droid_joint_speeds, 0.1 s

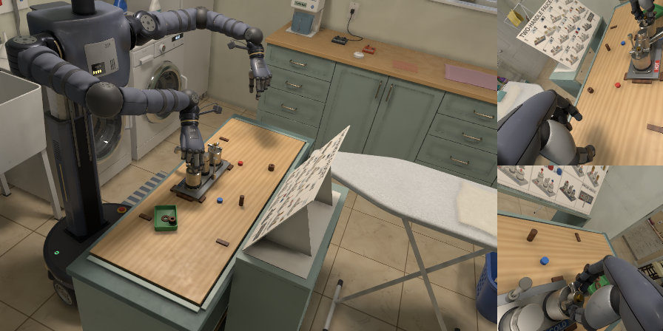R joints 88 4 -106 89 -123 98 -58, 534 6 967, -1 -7 -100, 81 -58 3, 25, tips 14 27 124, 24 65 125, 7 69 125, -10 43 56, -22 42 51. L joints 38 88 -35 102 103 -59 -24, 482 436 1075, 0 0 -100, -84 55 0, 27, tips 15 -17 125, 15 -76 126, 6 -43 74, -10 -40 66, -22 -39 59. Torso joints 762. Base. Camera 1205 -856 1774, -39 72 -58, 83 55 12

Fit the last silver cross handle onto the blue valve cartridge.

[0.00, 0.00, 0.00, 0.00, 0.00, 0.00, 0.00, 0.88, 0.000, -0.046, 0.010, -0.006, 0.015, 0.003, 0.005, 0.035, 0.010, 0.000, 0.000, 0.000, 0.000, 0.000, 0.000, 0.00, 0.00, 0.00, 0.00, 0.00, 0.00, 0.00, 0.72, 0.000, 0.000, 0.000, 0.000, 0.000, 0.000, 0.000, 0.000, 0.000, 0.000, 0.000, 0.000, 0.000, 0.000, 0.000, 0.000, 0.000, 0.000, 0.00]
